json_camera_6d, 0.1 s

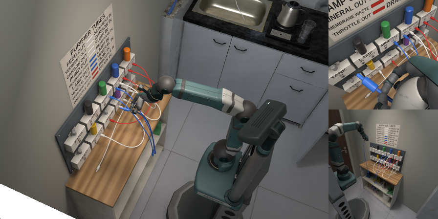R -147 17 1433, -55 81 20, -24 -39 89, 0, tips 19 44 106, 20 59 107, 7 46 62. Base. Camera 2517, 6 -59 -80
{"arm": {"position": [-0.147, 0.017, 1.433], "rotation": [-0.796, -0.441, -0.414, -0.245, -0.391, 0.887], "gripper": 0.000, "thumb": [0.019, 0.044, 0.106], "index": [0.020, 0.059, 0.107], "middle": [0.007, 0.046, 0.062]}, "base": [0.000, 0.000, 0.000]}

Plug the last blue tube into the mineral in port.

{"arm": {"position": [-0.118, 0.032, 1.487], "rotation": [-0.828, -0.489, -0.273, -0.106, -0.342, 0.934], "gripper": 0.000, "thumb": [0.020, 0.061, 0.094], "index": [0.021, 0.043, 0.098], "middle": [0.007, 0.046, 0.062]}, "base": [0.000, 0.000, 0.000]}
